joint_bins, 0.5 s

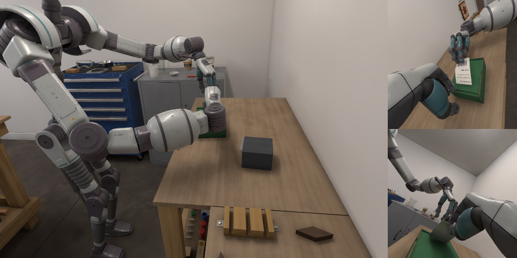R joints 51 29 -40 75 -45 65 98, 709 -19 154, -4 82 -57, 6 57 82, 0, tips 22 50 153, 30 66 154, 5 67 154. L joints 64 47 -54 106 68 -66 1, 684 143 157, -1 0 -100, -68 73 0, 30, tips 21 -33 153, 30 -83 154, 6 -83 155. Torso joints 552. Base. Camera 732 -1095 559, -9 89 -45, 100 7 -6

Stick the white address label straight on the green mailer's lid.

124 127 129 112 131 139 112 0 128 128 128 128 128 128 128 128 128 128 128 128 128 128 128 128 64 128 128 128 128 128 128 128 128 128 128 128 128 128
